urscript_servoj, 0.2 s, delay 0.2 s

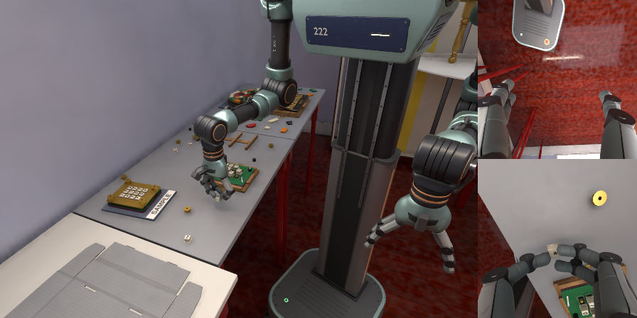R joints -14 5 105 5 -92 89, 343 -262 51, 0 0 -100, 4 -100 0, 6, tips 0 -18 130, 12 8 132, -12 3 129. L joints -28 5 128 4 -99 -75, 263 250 115, 0 0 -100, -21 98 0, 126, tips 0 75 145, 12 -74 147, -12 -74 147. Torso joints 924. Base. Camera 785 293 621, -59 -61 -53, -69 72 -6
servoj([-0.2357, 0.0905, 1.8378, 0.0864, -1.5987, 1.5511]) # right
rq_move(243) # right
set_thumb([0.000, -0.018, 0.130]) # right
set_index([0.012, 0.008, 0.132]) # right
set_middle([-0.012, 0.003, 0.129]) # right
servoj([-0.4898, 0.0789, 2.2277, 0.0687, -1.7364, -1.3086]) # left
rq_move(0) # left
set_thumb([0.000, 0.075, 0.145]) # left
set_index([0.012, -0.074, 0.147]) # left
set_middle([-0.012, -0.074, 0.147]) # left
set_torso([0.924])
set_base([0.000, 0.000, 0.0000])

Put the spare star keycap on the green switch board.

servoj([-0.5178, 0.3042, 2.0670, 0.2643, -1.5357, 1.6204]) # right
rq_move(255) # right
set_thumb([0.000, -0.015, 0.128]) # right
set_index([0.012, 0.002, 0.129]) # right
servoj([-0.4891, 0.0798, 2.2271, 0.0696, -1.7364, -1.3082]) # left
set_base([0.000, 0.000, 0.0001])
